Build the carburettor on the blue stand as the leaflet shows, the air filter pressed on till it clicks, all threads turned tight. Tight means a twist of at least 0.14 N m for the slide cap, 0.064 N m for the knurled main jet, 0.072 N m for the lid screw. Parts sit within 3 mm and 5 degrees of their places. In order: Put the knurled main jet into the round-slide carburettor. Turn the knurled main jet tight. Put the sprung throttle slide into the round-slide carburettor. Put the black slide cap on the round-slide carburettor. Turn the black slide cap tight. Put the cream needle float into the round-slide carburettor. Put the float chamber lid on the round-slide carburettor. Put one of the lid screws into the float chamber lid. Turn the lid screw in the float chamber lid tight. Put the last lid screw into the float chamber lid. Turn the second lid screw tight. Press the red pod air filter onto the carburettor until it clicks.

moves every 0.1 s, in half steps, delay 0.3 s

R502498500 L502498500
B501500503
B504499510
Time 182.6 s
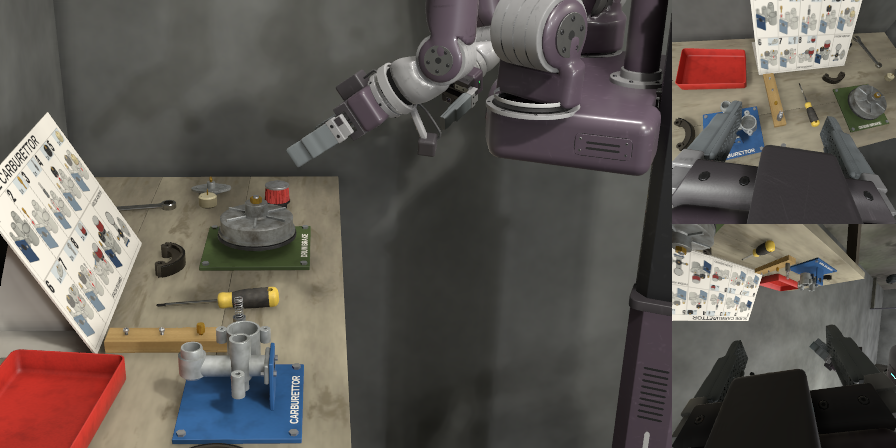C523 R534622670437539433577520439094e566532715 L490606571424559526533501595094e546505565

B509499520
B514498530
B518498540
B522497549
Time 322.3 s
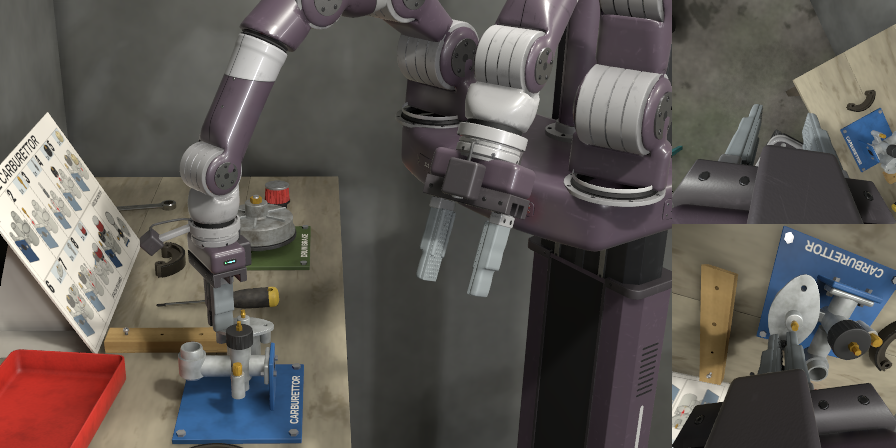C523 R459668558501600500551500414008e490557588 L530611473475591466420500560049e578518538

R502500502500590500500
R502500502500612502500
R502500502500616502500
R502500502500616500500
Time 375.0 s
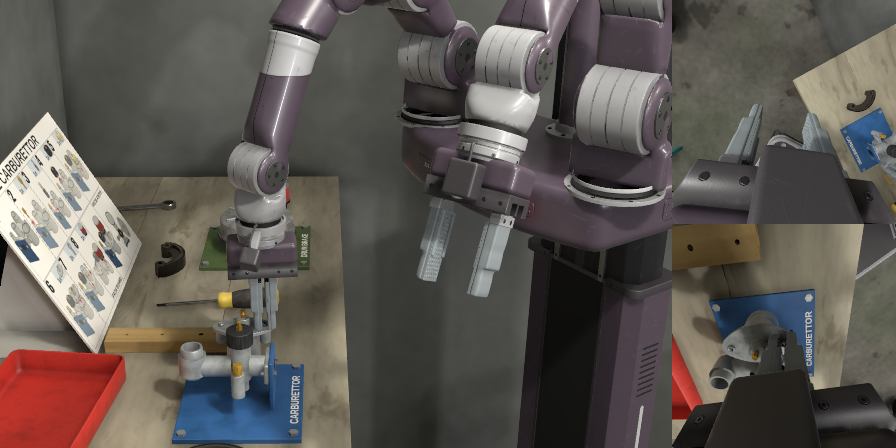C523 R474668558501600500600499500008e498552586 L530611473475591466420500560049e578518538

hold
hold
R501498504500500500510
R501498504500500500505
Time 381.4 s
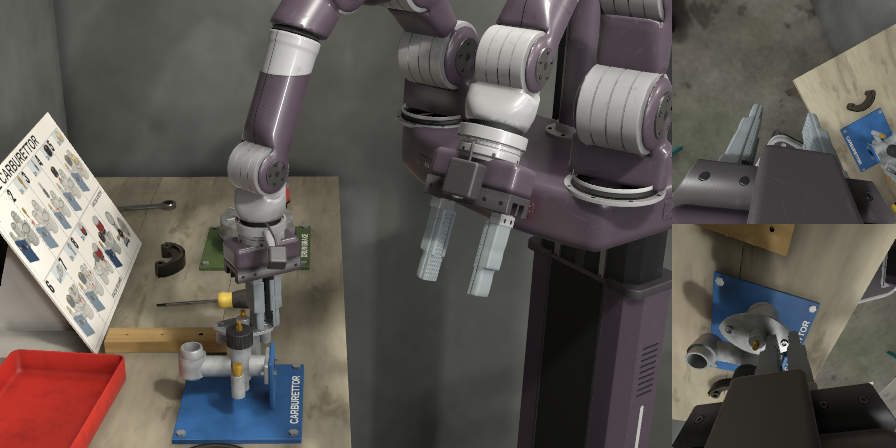C523 R474668558500600501582499557013e498552586 L530611473475591466420500560049e578518538

R503504503502432498500
hold
R503504503500496500500
R503504503500504500500
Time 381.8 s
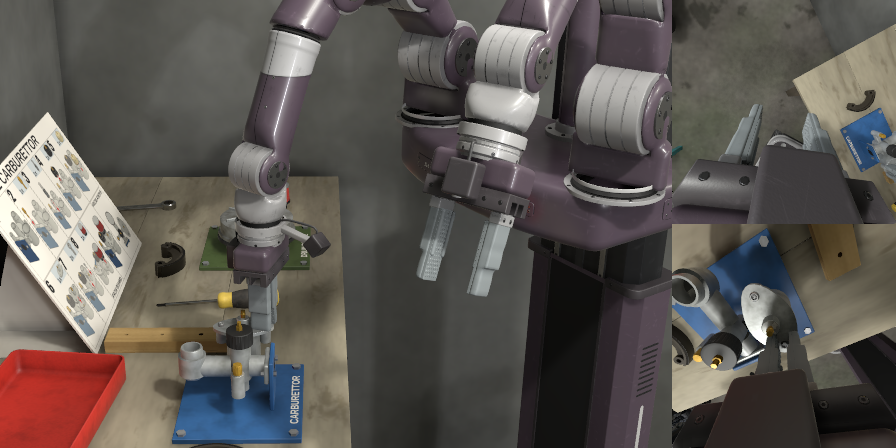C523 R474668558500600500518500598008e498552586 L530611473475591466420500560049e578518538

R503504503500528500500
R503504503500556498500
R503504503502568498500
R503504503502572500500
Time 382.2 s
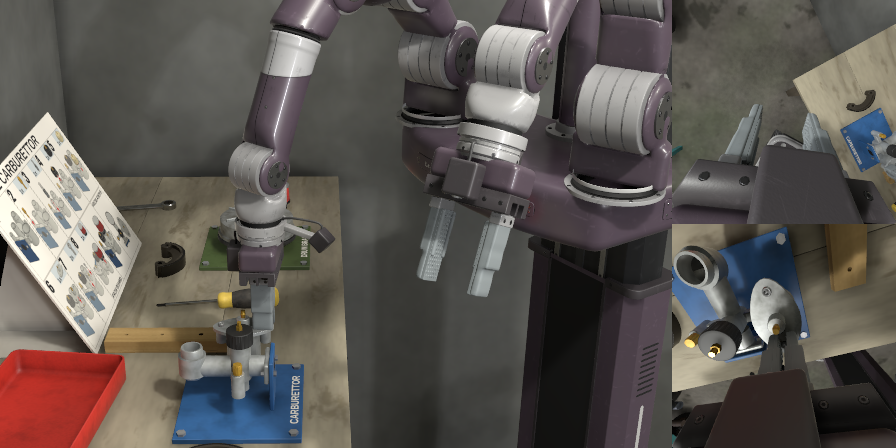C523 R474668558499600500506500600008e498552586 L530611473475591466420500560049e578518538

R502504502502572500500
R502504502500572500500
R500504502500572500500
R501504504500572500500
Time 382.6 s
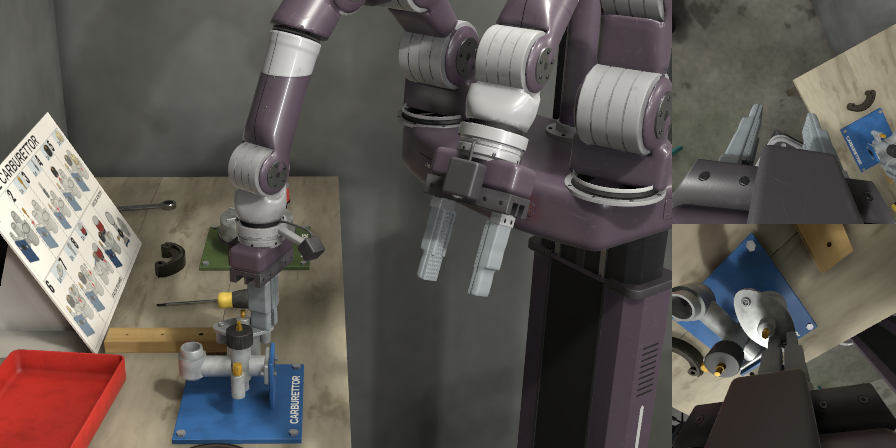C523 R474668558500600500548500588008e498552586 L530611473475591466420500560049e578518538

R501504504500574500500
R501504504500574500500
R501504504502572500500
R501504504502572500500
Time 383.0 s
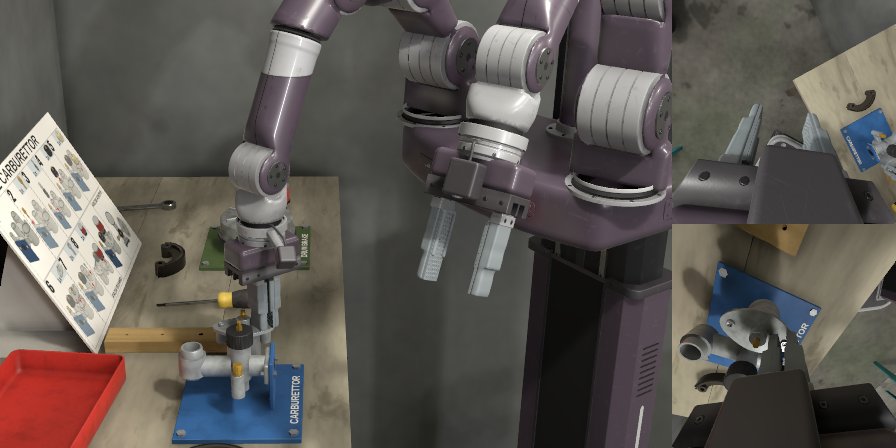C523 R474668558500600500584500554008e498552586 L530611473475591466420500560049e578518538

R501504504502574500500
R501504504502572500500
R501504506500572500500
R501504506500568500500
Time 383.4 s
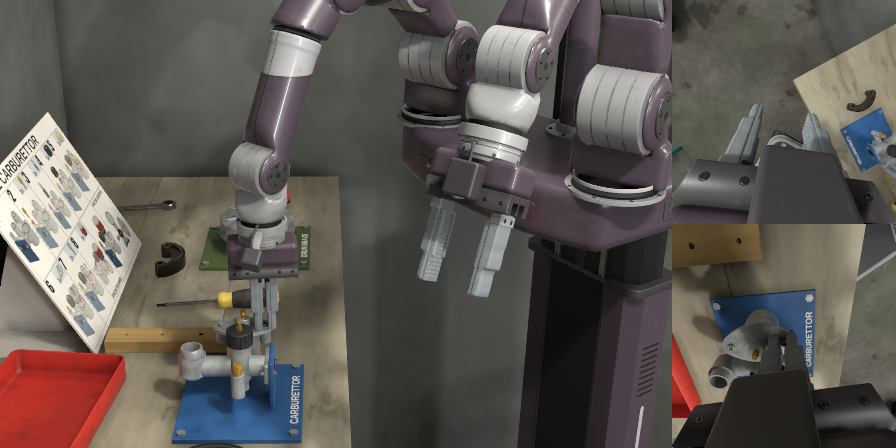C523 R474668558500600500600500506008e498552586 L530611473475591466420500560049e578518538

R501504506502544498500
hold
hold
R501504506500502500510
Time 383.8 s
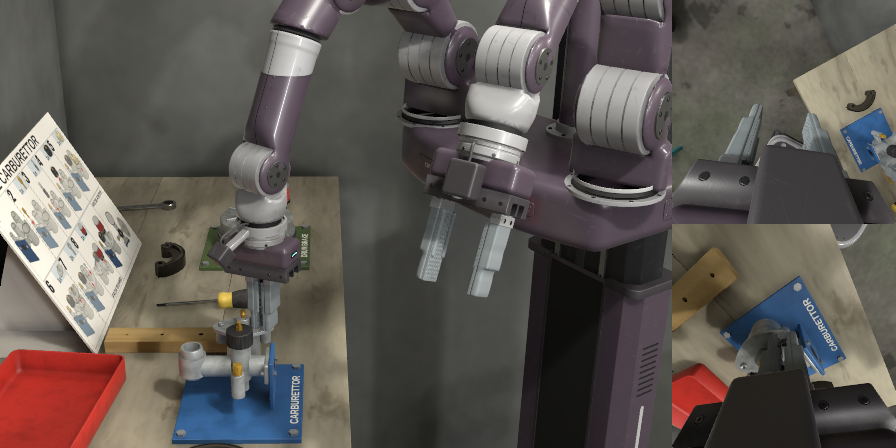C523 R474668558500600499591500458008e498552586 L530611473475591466420500560049e578518538

R501504506500502500505
R499500506
R499478506
R498448509500496500504
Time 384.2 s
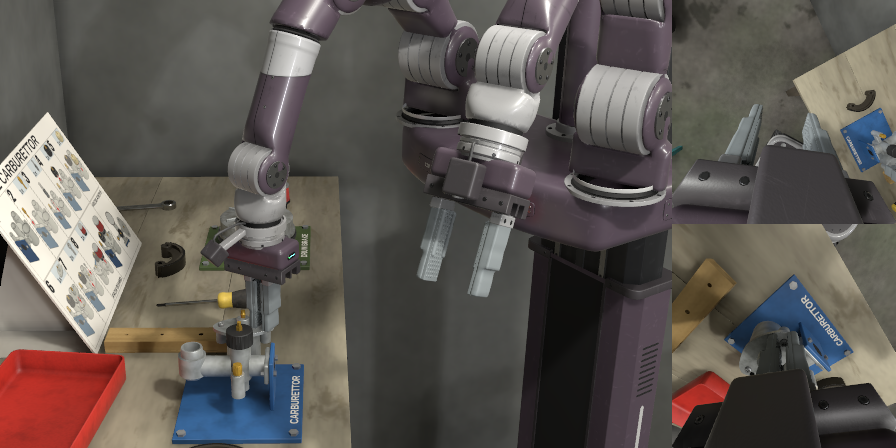C523 R474668558500600499587500451016e498552586 L530611473475591466420500560049e578518538

R490416512500486500500
R484394518498478500503
R481388523498472500500
R477388526498470502503
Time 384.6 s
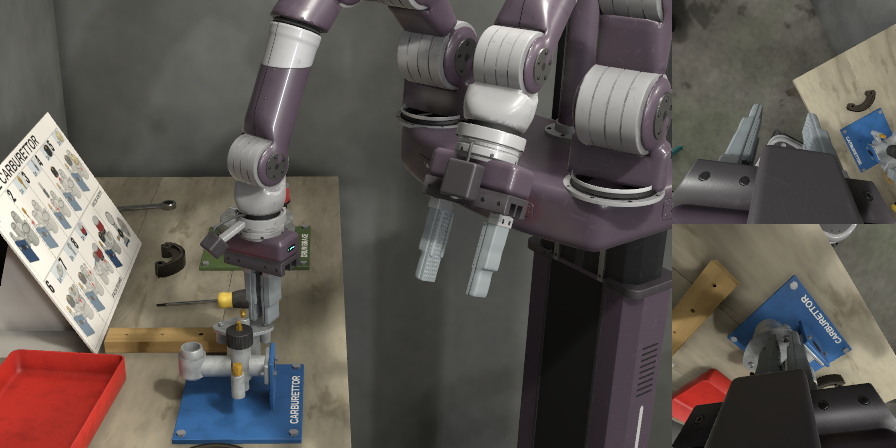C523 R474666559500600500587500451012e499548588 L530611473475591466420500560049e578518538

R474390530499472504500
R471394537497472505504
R466402551494474510500
R460414566491476516503
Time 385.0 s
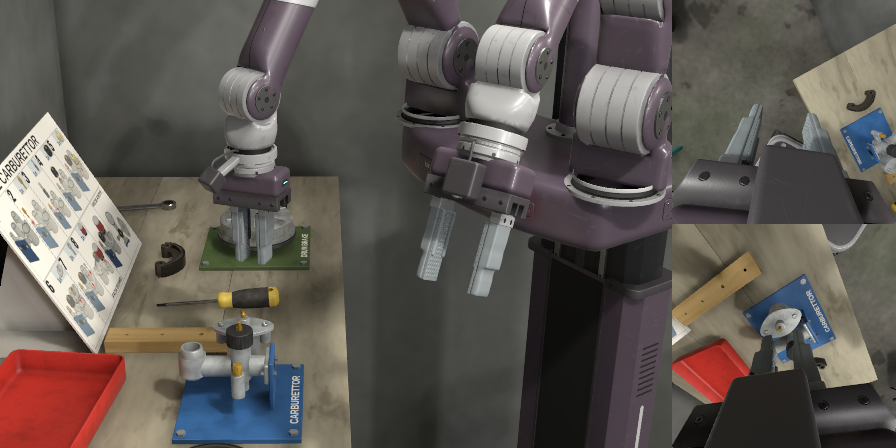C523 R471644562499600498594500467022e504533598 L530611473475591466420500560049e578518538

R451438583491482525500
R448464596491488531503
R448482606493494532500
R453490609497496531503
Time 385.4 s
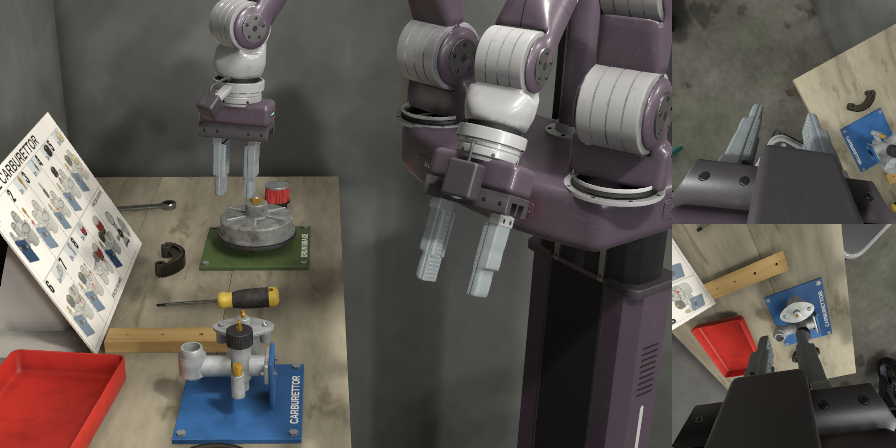C523 R463622573492599492599507488029e511522611 L530611473475591466420500560049e578518538

R458494614502498528500
R467496616507500523503
R475498618512502518500e507488529 Le500502500
R482498623515502511503
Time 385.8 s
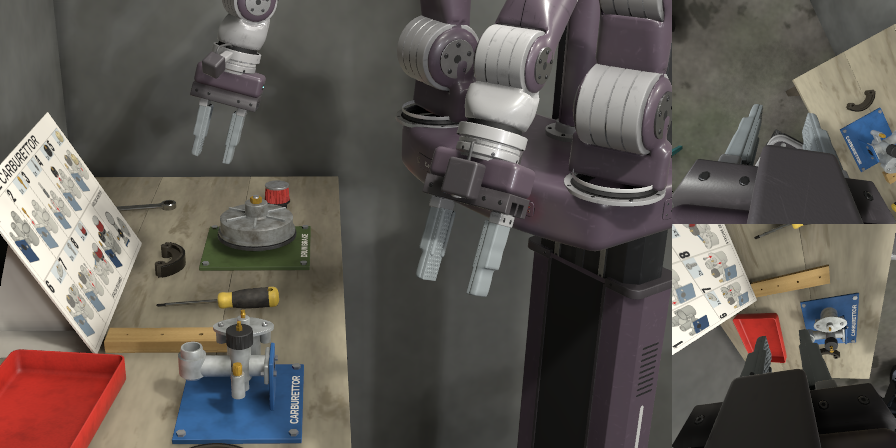C523 R454617591474596486596525493035e517517624 L530611473475591466420500560049e578518538

R489498625518502506500
R494500626517504504503
R497498624519504502500
R502498627518504500500
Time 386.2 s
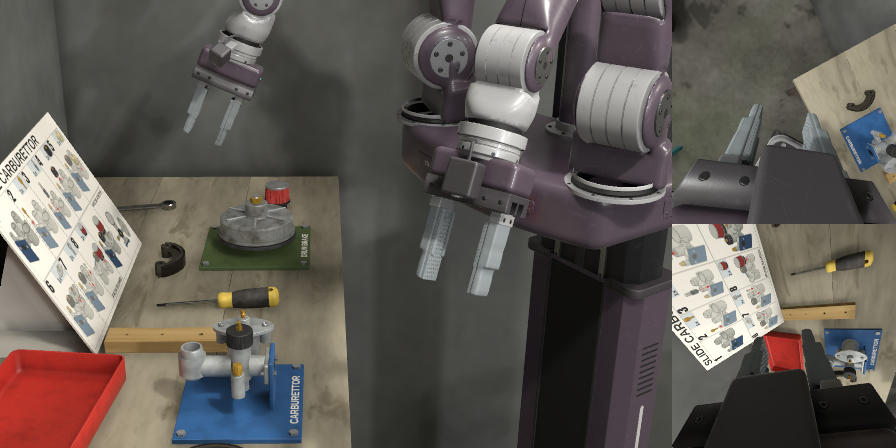C523 R447616618460591492592540496041e519515631 L530611473475591466420500560049e578518538

R505498624518502498500
R508498625518502498505
R510498627518502496500
R514500626517502494503
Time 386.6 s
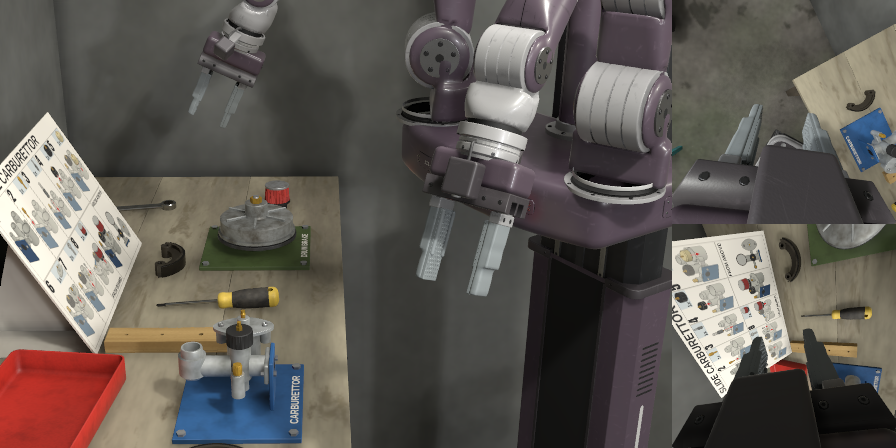C523 R446616643458591503591542500044e519515636 L530611473475591466420500560049e578518538

R517500623517502494500
R520498625517500492503
R524498624516498490500
R525500621514496491503
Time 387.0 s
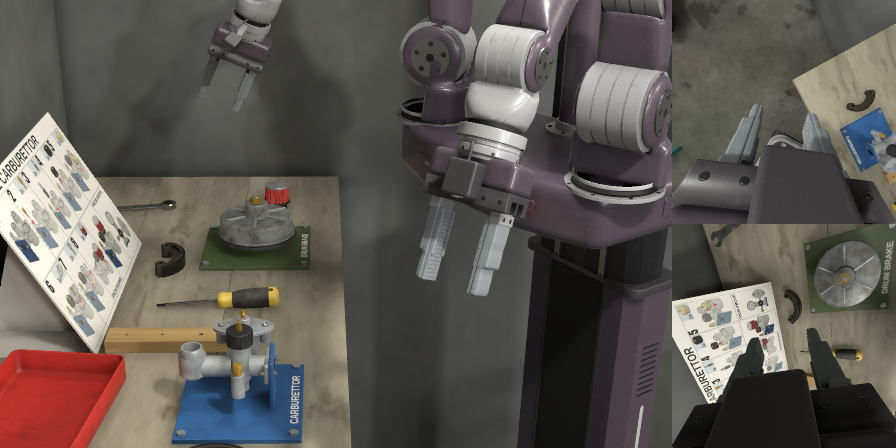C523 R448616668461591513592539504052e517516643 L530611473475591466420500560049e578518538

R526510617514494491500
R527522613514490489504
R526542599516486488500
R524562587516482488503
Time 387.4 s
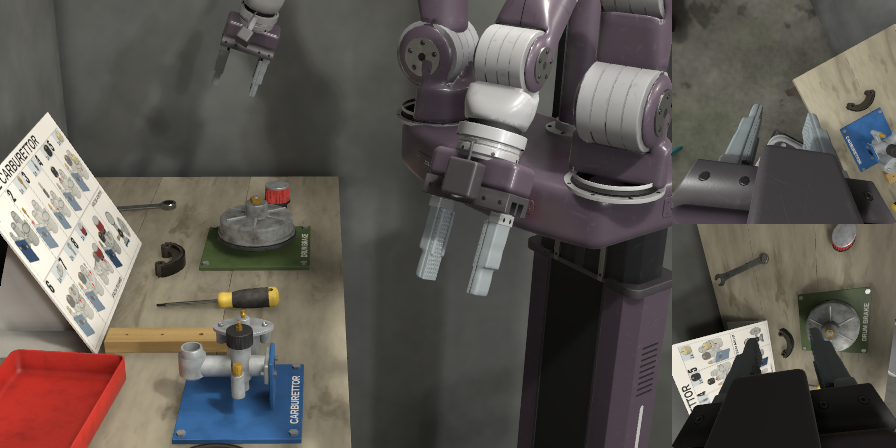C523 R451616690466592521594533509058e515518651 L530611473475591466420500560049e578518538

R523578573514480489500
R522586561514478489500
R519590549514476491500
R517594541512476491505
